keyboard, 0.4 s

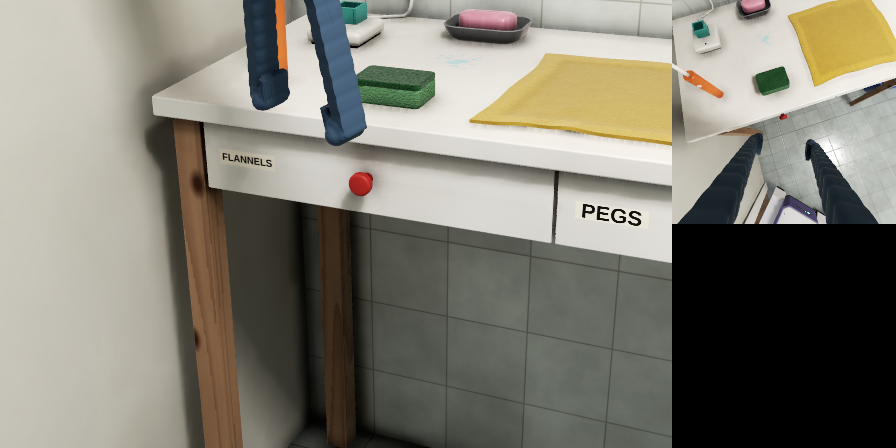R -48 413 1220, 8 99 14, 64 6 -77, 110. Camera 1314, -1 42 91, 100 3 0

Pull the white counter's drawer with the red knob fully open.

> d9 f10 s4 i4 q11 l3 x23
